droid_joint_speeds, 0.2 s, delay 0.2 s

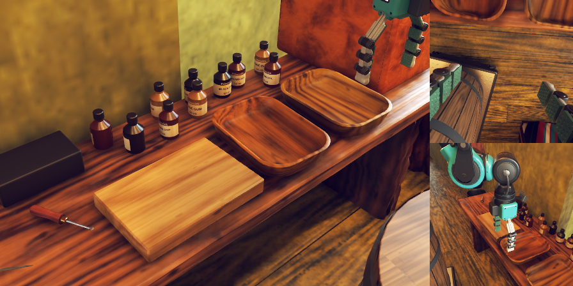R joints 19 25 153 0 90 -22, 646 -193 235, 0 0 -100, 5 -100 0, 101. Camera 123 444 653, 70 -39 -60, -49 -87 0

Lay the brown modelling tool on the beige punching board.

[-0.53, 0.11, 0.05, -0.01, -0.01, 0.28, 0.62]
